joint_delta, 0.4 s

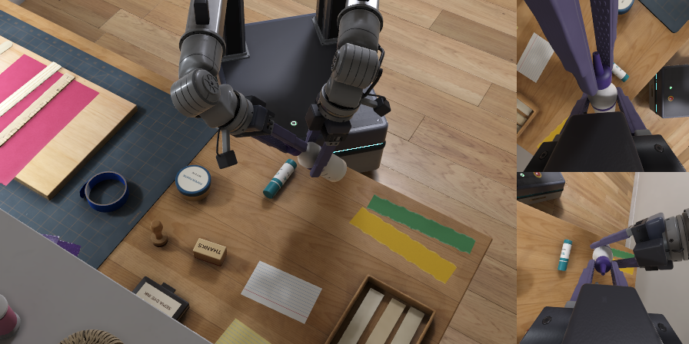R joints 15 180 180 40 -100 -160, 785 -212 163, 0 66 -75, 53 64 56, 30. L joints -21 181 205 14 -85 -69, 784 -172 111, 0 -25 -97, -100 0 0, 47. Torso joints 613. Camera 1498 -409 1116, -57 11 -81, 21 98 -2

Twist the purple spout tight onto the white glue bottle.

R495499499483507501470 L500500500514507499490
